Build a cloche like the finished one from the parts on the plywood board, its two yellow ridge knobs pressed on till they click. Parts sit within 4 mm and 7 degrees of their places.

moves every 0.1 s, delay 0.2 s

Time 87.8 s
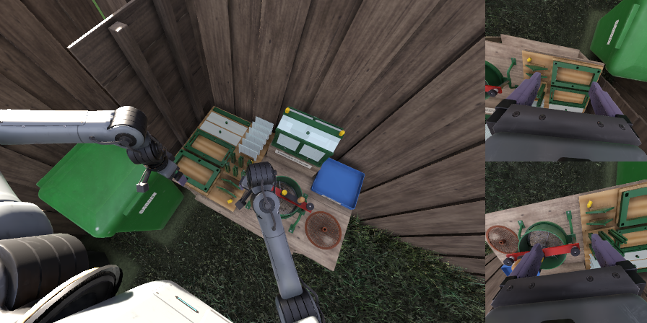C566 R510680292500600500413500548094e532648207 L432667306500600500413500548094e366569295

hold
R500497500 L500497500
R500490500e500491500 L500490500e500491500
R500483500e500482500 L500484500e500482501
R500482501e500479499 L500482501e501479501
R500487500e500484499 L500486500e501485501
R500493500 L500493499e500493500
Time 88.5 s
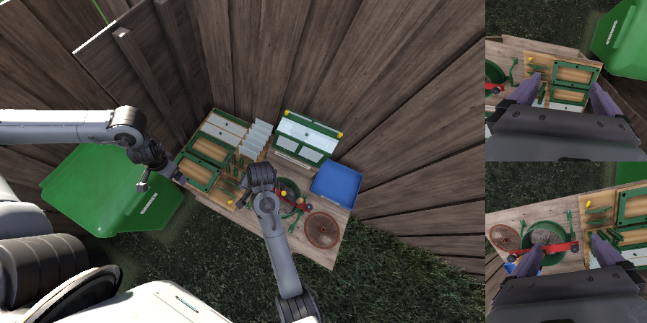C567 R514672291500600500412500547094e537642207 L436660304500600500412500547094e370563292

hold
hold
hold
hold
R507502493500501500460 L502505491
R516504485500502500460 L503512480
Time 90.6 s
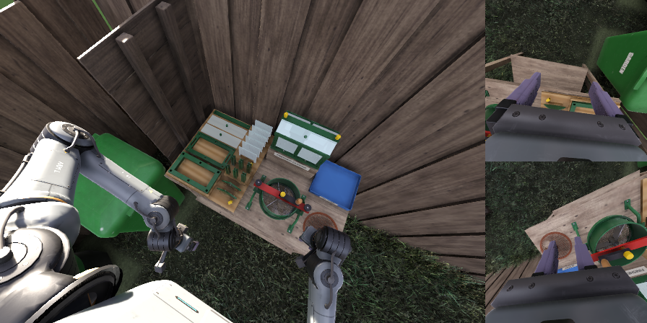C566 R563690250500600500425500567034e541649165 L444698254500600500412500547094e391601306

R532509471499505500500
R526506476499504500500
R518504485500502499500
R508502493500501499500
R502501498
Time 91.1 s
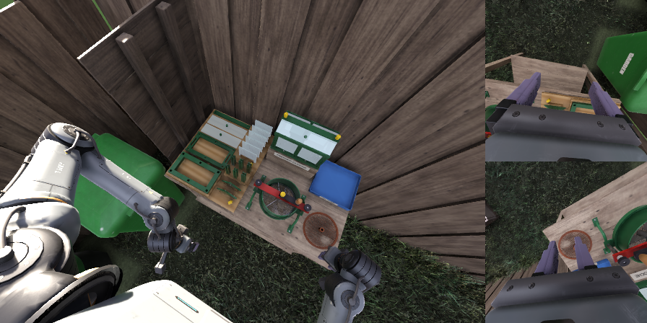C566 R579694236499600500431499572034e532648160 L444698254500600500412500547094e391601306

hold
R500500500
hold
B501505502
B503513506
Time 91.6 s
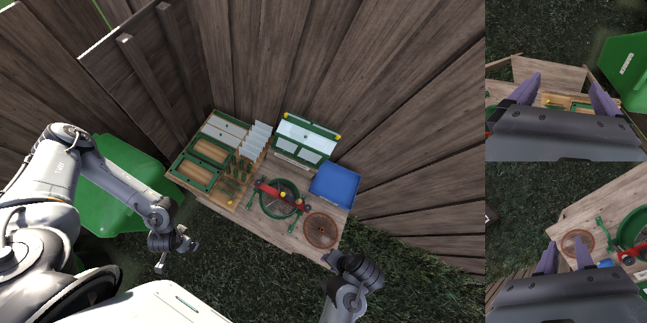C566 R580695234500600500431500572034e531647159 L444698254500600500412500547094e391601306

B504523510
B506531514
B508539517
B509547520
B509554523
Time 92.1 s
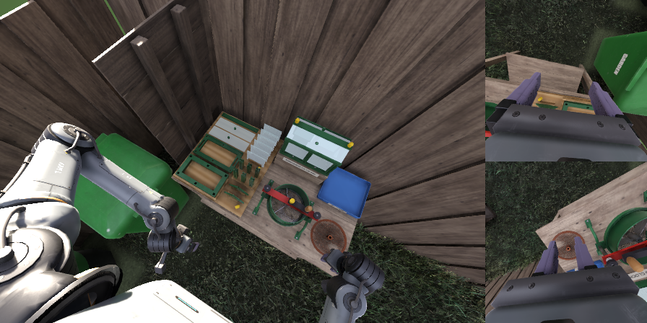C567 R577695234500600500430500572034e530648156 L441699252500600500411500547094e389602302

B510559526
B511562527
B512565528
L500500500 B512567529
B512567530
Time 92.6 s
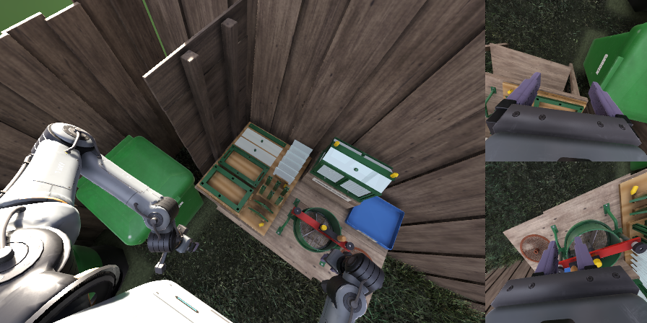C566 R573698233500600500431500573034e526651155 L437702253500600500412500548094e388605303

B511566529
B511563528
B511559526
B510555524
B509549521
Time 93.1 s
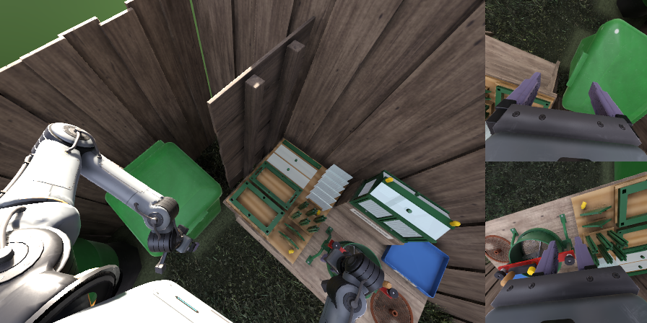C566 R576693235500600500431500572034e529646157 L440697255500600500412500547094e390600305

B508542518
B506534515
B505525512
B503516507
B501507503
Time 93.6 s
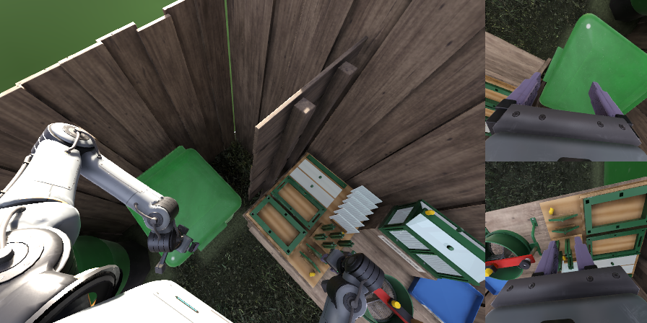C567 R579696233500600500431500572034e532649156 L443699252500600500412500547094e391603303

hold
hold
hold
hold
hold
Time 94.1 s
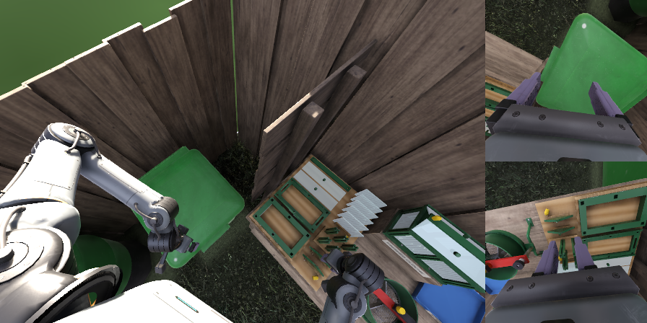C567 R577697231500600500431500573034e527650156 L441701251500600500412500548094e388604303

R505505507
R511511515
R518516525
R523521531
R524525532
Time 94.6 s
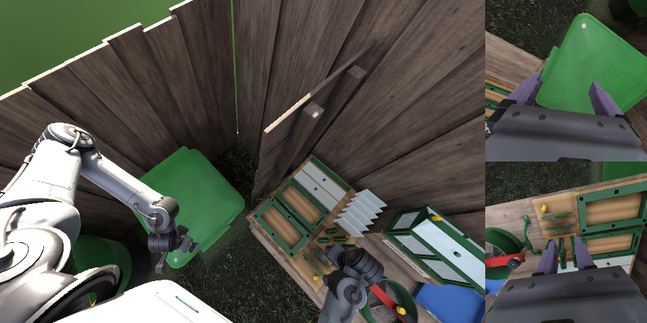C567 R580700235500600500431500573034e529651160 L441701251500600500412500548094e388604303

R521527528
R514524519500501500500
R508518511
R503510504
hold
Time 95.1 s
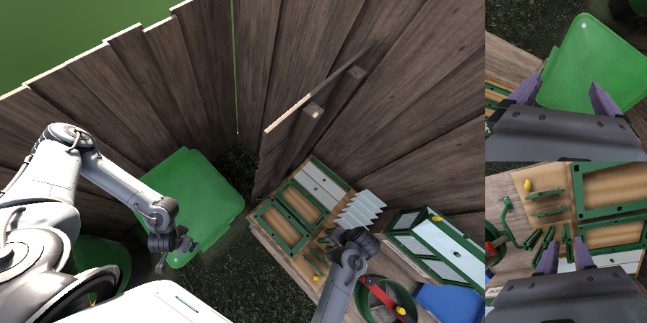C567 R590714250499600500432500573034e536653177 L441701251500600500412500548094e388604303

hold
hold
R500507500
R500514500
R500519500
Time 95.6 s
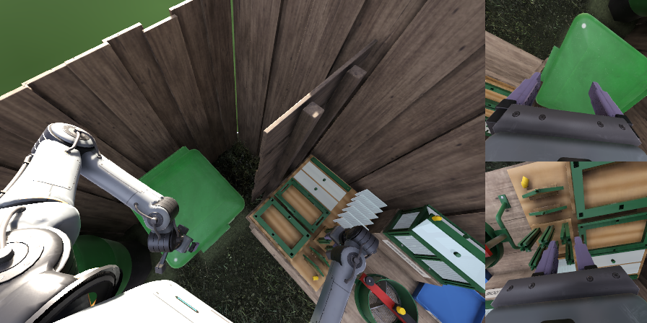C567 R591715250500600500432500573034e537653178 L441701251500600500412500548094e388604303

R501521500
R500518500
R500512500
hold
R500501500
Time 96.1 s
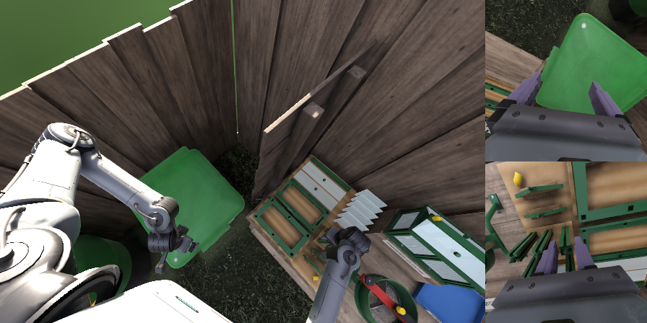C567 R591725250500600500432500573034e536653181 L441701251500600500412500548094e388604303

R500500500500500499466
hold
hold
hold
hold
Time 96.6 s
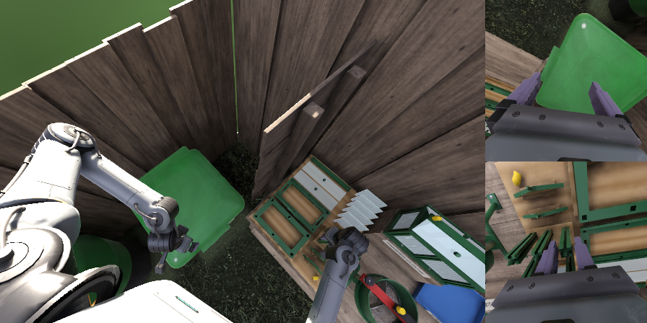C567 R591726250500600500432500573034e536653181 L441701251500600500412500548094e388604303

hold
R500498500
R500489500
R498479501
R487475505
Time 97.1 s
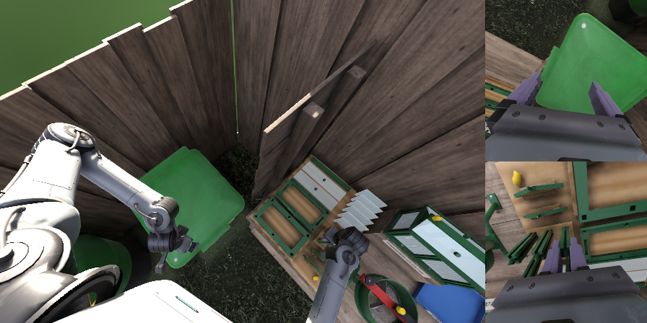C567 R591725250500600500432500573019e536653180 L441701251500600500412500548094e388604303

R474476509500500501500
R461486514
R454496518
R450501519
R450501519
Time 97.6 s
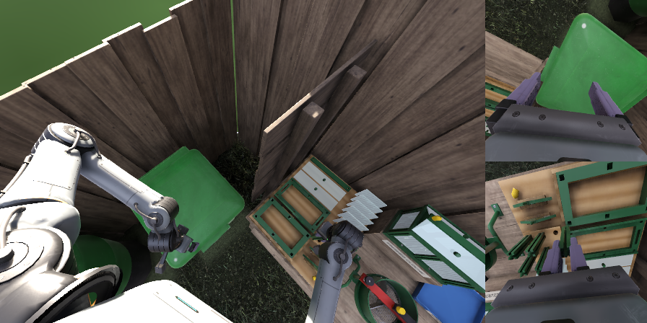C567 R578715255500600500432500573019e536653176 L441701251500600500412500548094e388604303

R450501519
R451501518
R451501518
R451500519
R450500519
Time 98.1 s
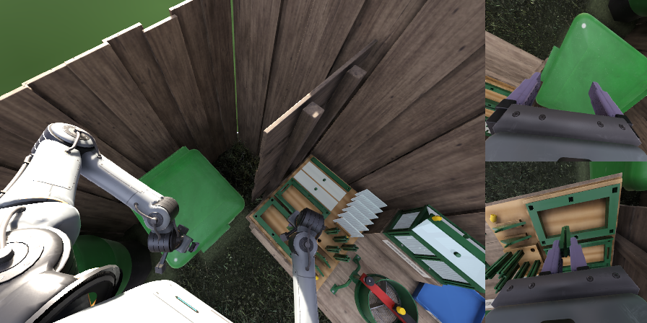C567 R550715265500600500432500573019e537653177 L441701251500600500412500548094e388604303

R451501519
R451504519
R454506518
R465507513
R478507508
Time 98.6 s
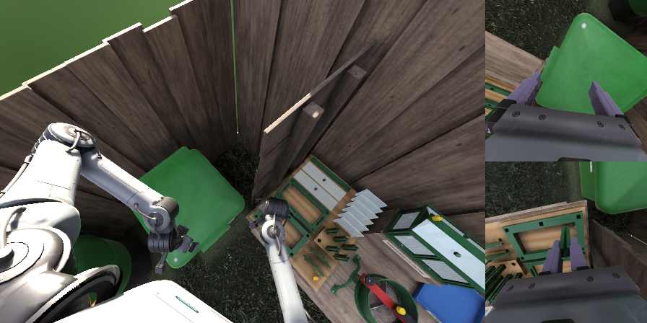C567 R523717276500600500432500573019e535653187 L441701251500600500412500548094e388604303

R489505504
hold
hold
hold
hold
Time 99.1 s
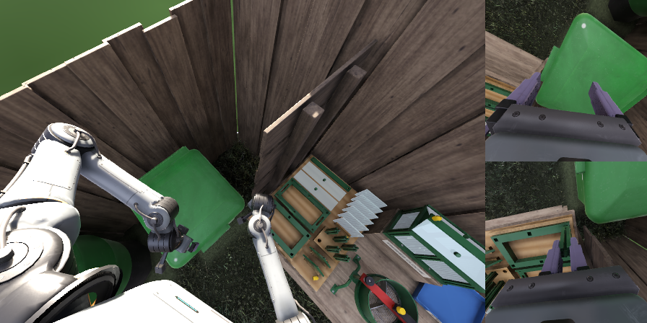C567 R514719279500600500432500573019e530652193 L441701251500600500412500548094e388604303

R500503499
R500507499500500499500
R500509499
R500510500
R500511500
R500511500
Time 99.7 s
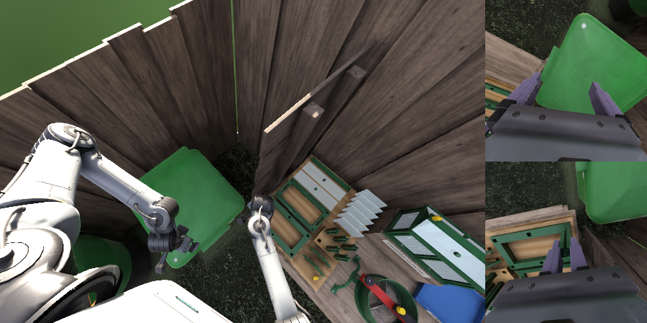C567 R514722279501600500432500573019e530652192 L441701251500600500412500548094e388604303

R500507500
hold
hold
R500501499500500500515
hold
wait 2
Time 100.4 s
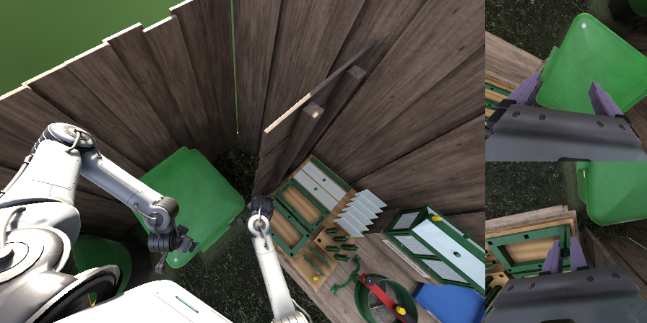C567 R515726279501600500432500573019e528652193 L441701251500600500412500548094e388604303

hold
hold
R500498500
R500489500
R502479500
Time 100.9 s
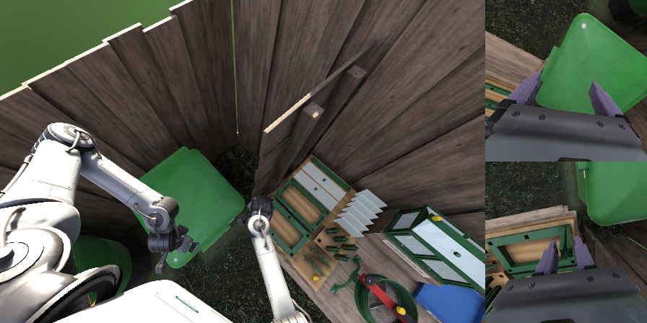C567 R515726279501600500432500573034e528652193 L441700251500600500412500548094e388604303

R510472499
R521471496
R535482492
R546495490
R550502489
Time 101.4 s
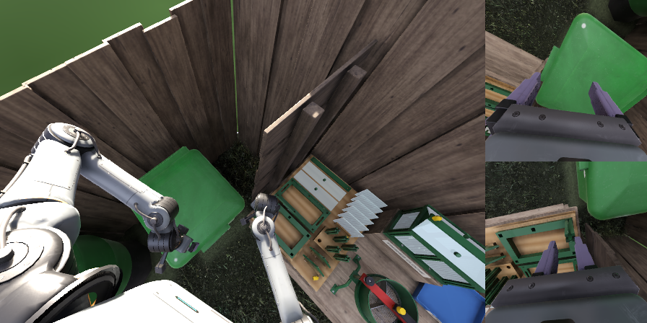C567 R519714278501600500432500573034e534652191 L441700251500600500412500548094e388604303

R551502490
R551501489
R551501489
R550502490
R550502490
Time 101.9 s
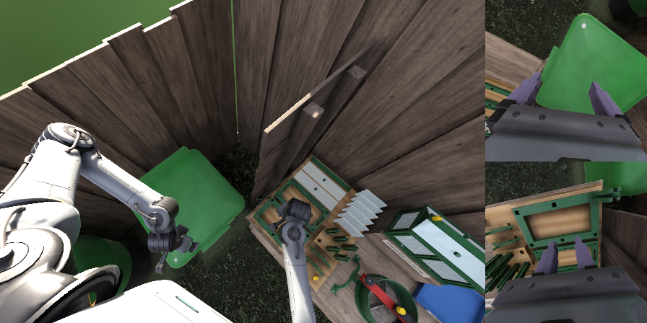C567 R546714272500600500432500573034e538653183 L441701251500600500412500548094e388604303

R550501490
R550501490
R550501490
R550501489
R550501489
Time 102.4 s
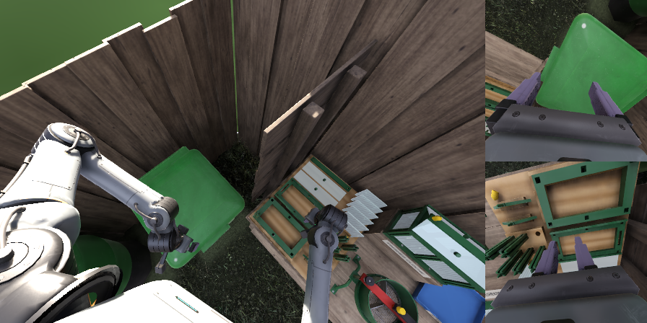C567 R574714266500600500432500573034e539653184 L441701251500600500412500548094e388604303

R547501490
R537501493
R524500495
R512500498
hold
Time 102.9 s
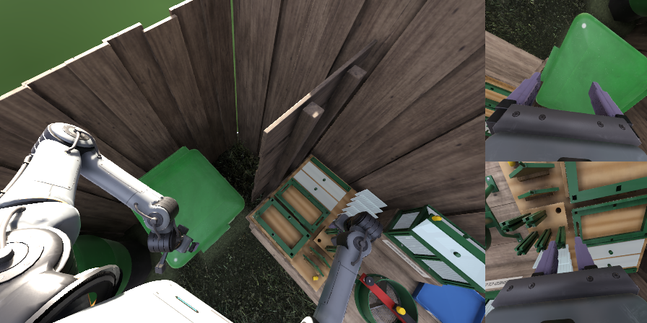C567 R599715261500600500432500573034e544652189 L441701251500600500412500548094e388604303

hold
hold
R500507500
R500514500
R499519500
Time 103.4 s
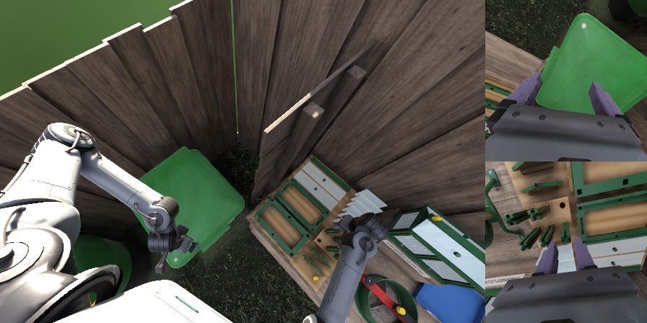C567 R602715260500600500432500573034e546652190 L441701251500600500412500548094e388604303

R500521500
R500517500
R499512500
R499506500
hold
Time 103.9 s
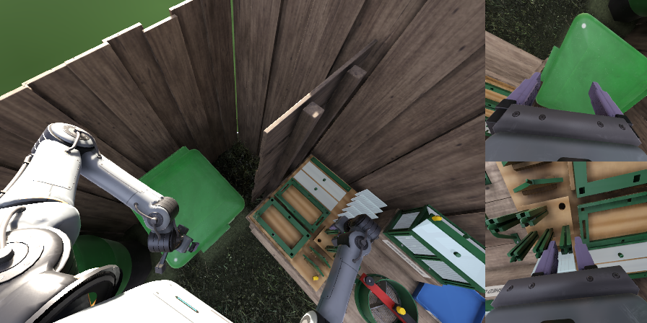C567 R602725260500600500432500573034e545652192 L441701251500600500412500548094e388604303

hold
R500500500500500501466
hold
hold
hold
hold
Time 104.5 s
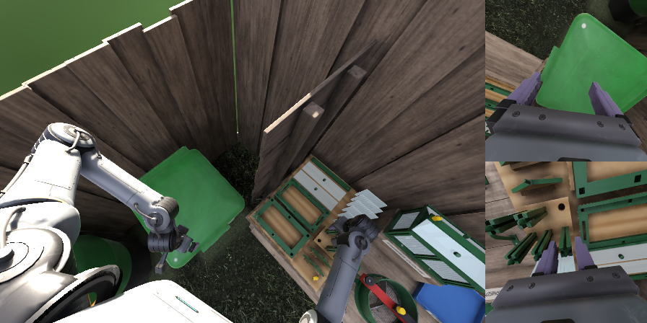C567 R602726260500600500432500573034e545652193 L441701251500600500412500548094e388604303

hold
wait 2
Re504500495
hold
R501498499e504500494
R500489500
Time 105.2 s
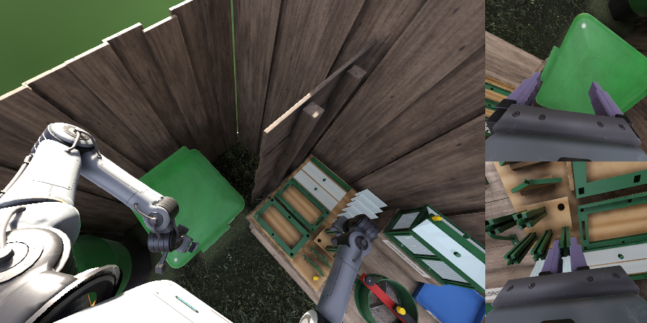C567 R602726261500600500432500573019e546652192 L441700251500600500412500548094e388604303

R498480501
R488475507
R478475514
R468485519
R460497524500500500500
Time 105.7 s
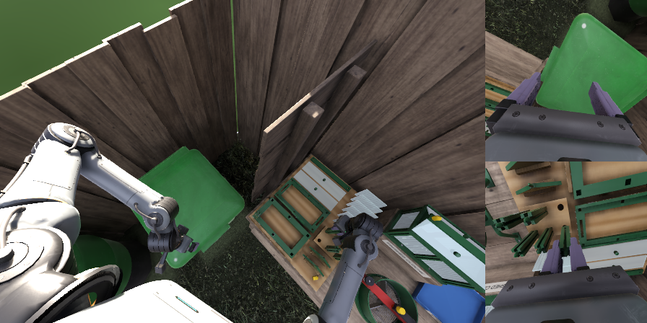C567 R600718262500600500432500573019e545652190 L441701251500600500412500548094e388604303

R456502526
R456501526
R457500526
R457501526
R457501526
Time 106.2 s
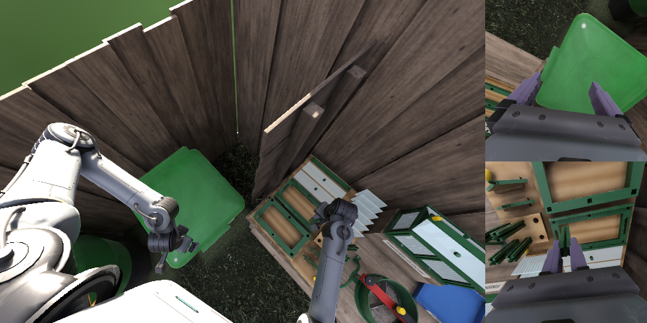C567 R581715273500600500432500573019e542652191 L441701251500600500412500548094e388604303

R457500525
R457500526
R457501526
R458504525
R461507522
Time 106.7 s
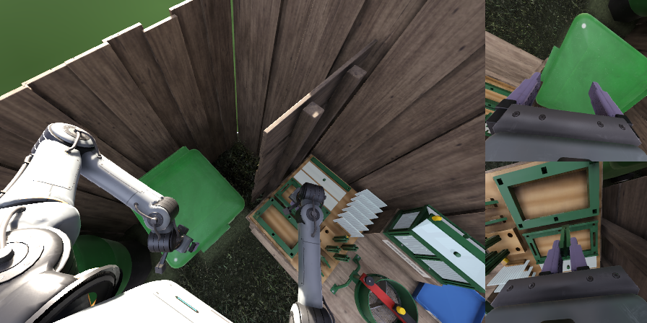C567 R555715288500600500432500573019e540651200 L441701251500600500412500548094e388604303

R471508517
R483507511
R492504505
hold
hold
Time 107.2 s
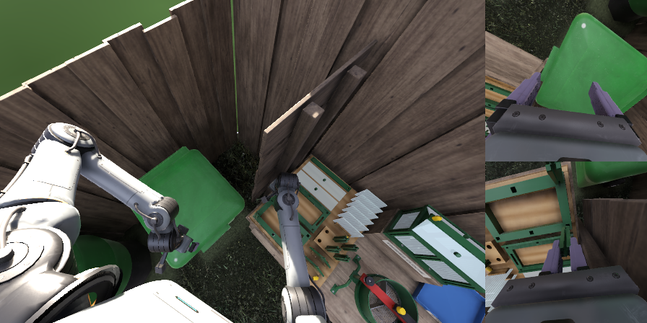C567 R537719299500600500432500573019e535647210 L441701251500600500412500548094e388604303

hold
hold
R500503499
R500507499
R500509500
R500509501
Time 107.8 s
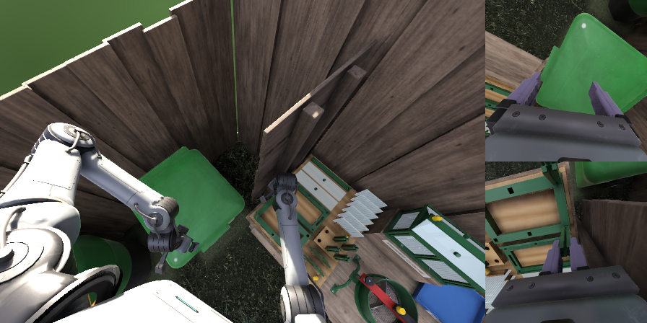C567 R537720299500600500432500573019e535647211 L441701251500600500412500548094e388604303

R500511500
R500511500e505499502
Re505500501
R501502499
hold
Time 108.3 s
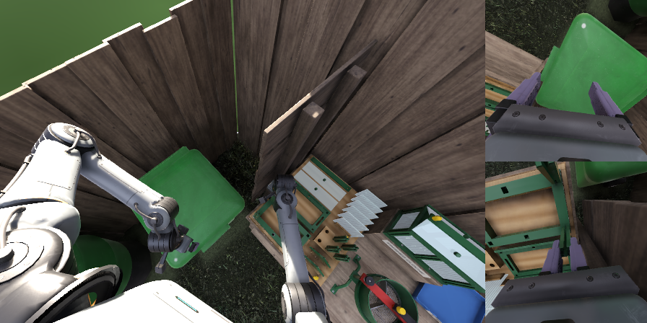C567 R536726299500600500432500573019e535647212 L441701251500600500412500548094e388604303

hold
R500501500499500500515
hold
hold
hold
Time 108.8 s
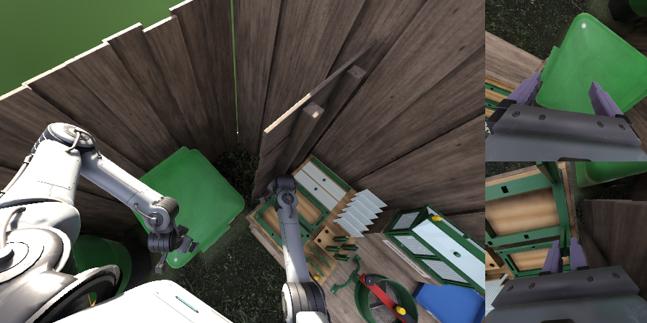C567 R537726299500600499432500573019e536647212 L441701251500600500412500548094e388604303

hold
hold
R500498500
R500490500
R501480499
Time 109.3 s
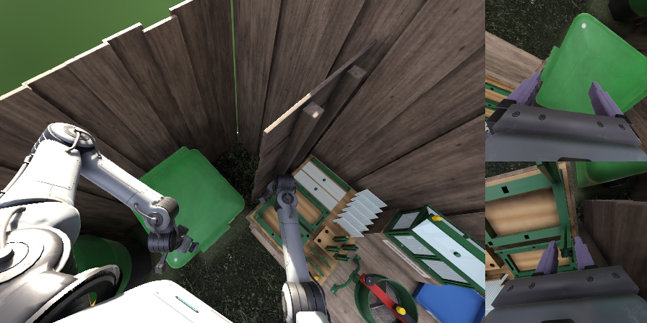C567 R537726299500600499432501573034e536646212 L441701251500600500412500548094e388604303

R506472494
R513470487
R525482477500500500500
R533495469
R537502465
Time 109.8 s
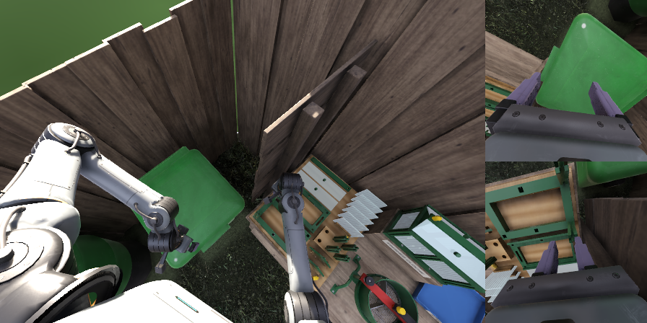C567 R541713296500600500432500573034e537649207 L441701251500600500412500548094e388604303

R537502466
R537502466
R537502466
R537502466
R536501466
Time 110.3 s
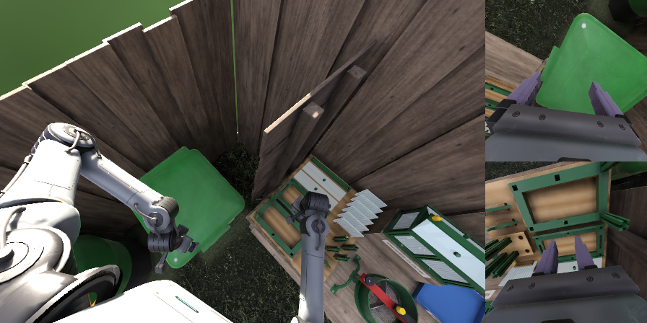C567 R561714277500600500432500573034e539653190 L441701251500600500412500548094e388604303

R536501466
R536502467
R537502467
R536501467
R536501467500500499500
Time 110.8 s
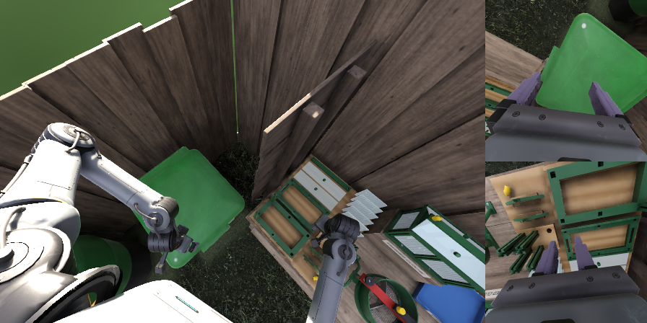C567 R581714258500600500432500573034e537653180 L441701251500600500412500548094e388604303

R534502469
R526501476
R517500484
R508500493
R503500498500500500500
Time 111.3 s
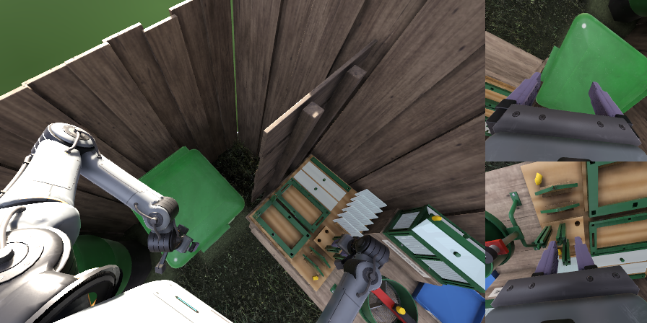C567 R598715242500600500432500573034e535653177 L441701251500600500412500548094e388604303

hold
hold
R500507500
R500515501
R499520501
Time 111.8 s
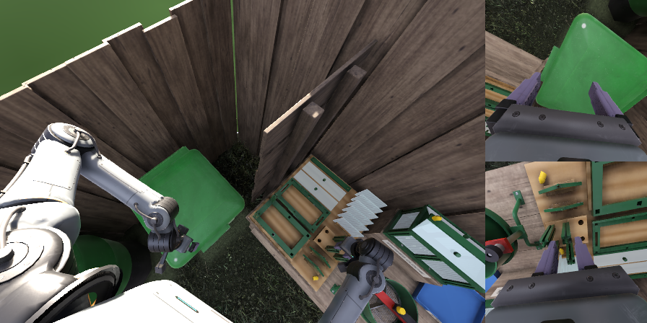C567 R599715241500600500432500573034e535653177 L441701251500600500412500548094e388604303

R500521501
R500517500
R500511500
R500506500
hold
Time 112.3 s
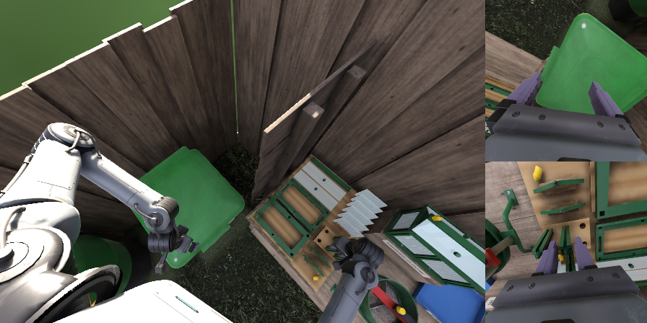C567 R599725241500600500432500573034e537653177 L441701251500600500412500548094e388604303

hold
R500500499500500500466
hold
R500500500
hold
hold
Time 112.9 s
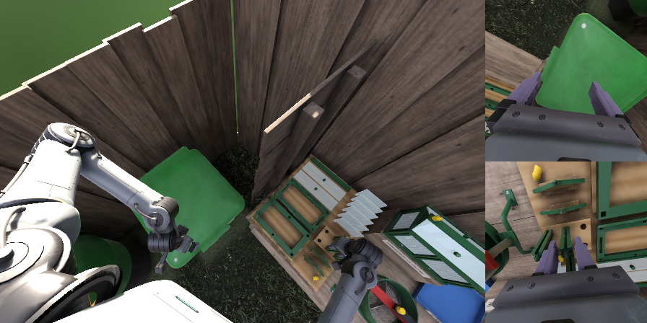C567 R599726241500600500432500573034e537653177 L441701251500600500412500548094e388604303

hold
R500498500
R500490500
R498480500
R488475503
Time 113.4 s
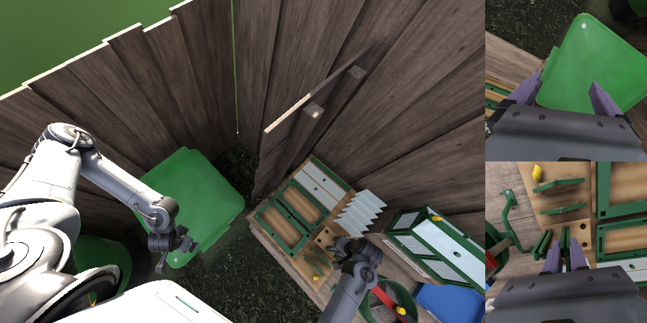C567 R599725241500600500432500573019e537653177 L441701251500600500412500548094e388604303

R476475506
R463485509
R455496511
R451501512
R450501512
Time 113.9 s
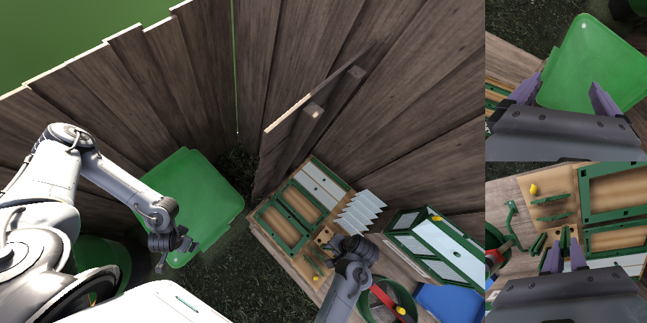C567 R589715244501600500432500573019e532653173 L441701251500600500412500548094e388604303

R450501512
R450502512
R451501512
R452501512
R452504512
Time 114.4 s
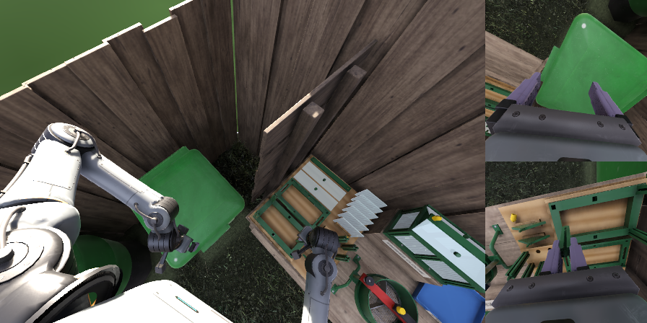C567 R559716251501600500432501573019e533652165 L441701251500600500412500548094e388604303

R455507511
R466508508
R478507505
R489504502
R497501501
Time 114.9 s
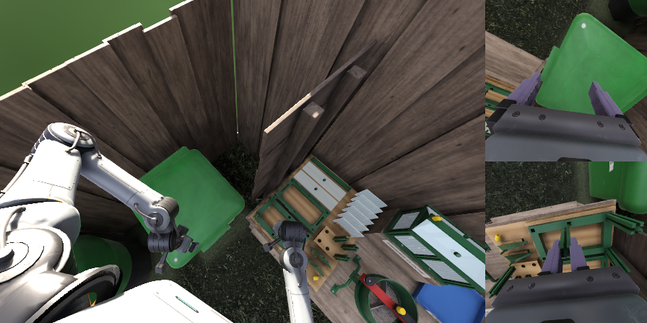C567 R537719256501600500432501573019e537652166 L441701251500600500412500548094e388604303

hold
hold
R500503500
R500507500
R500509501
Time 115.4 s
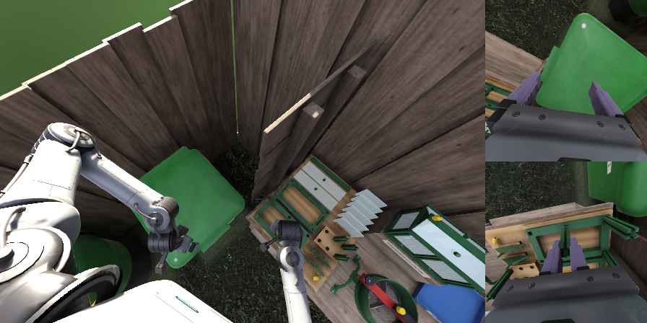C567 R535719257500600500432500573019e537653167 L441701251500600500412500548094e388604303

R500510500
R500511500
R500511500
R500506500
hold
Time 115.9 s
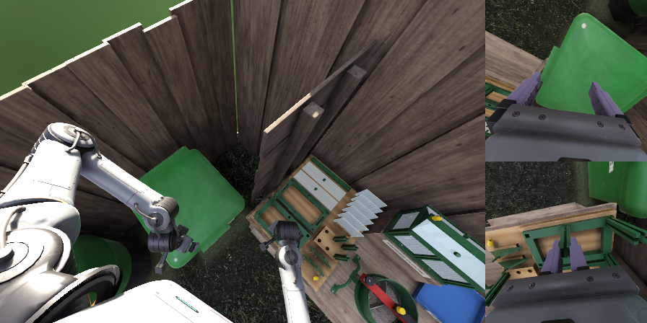C567 R535725257500600500432500573019e537653168 L441701251500600500412500548094e388604303

hold
R500501500500500500515
hold
hold
hold
hold
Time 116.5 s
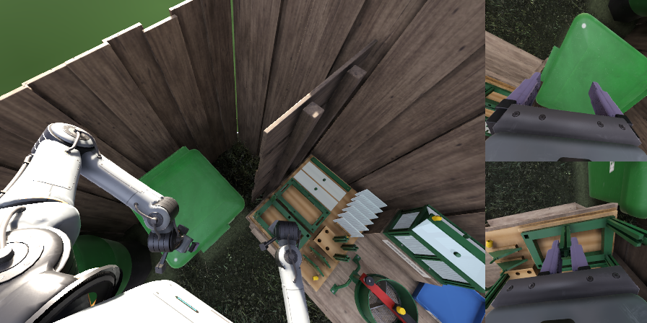C567 R535726257500600500432500573029e536653168 L441701251500600500412500548094e388604303

R500499500
R500494500
R500485500
R505476499
R514469499
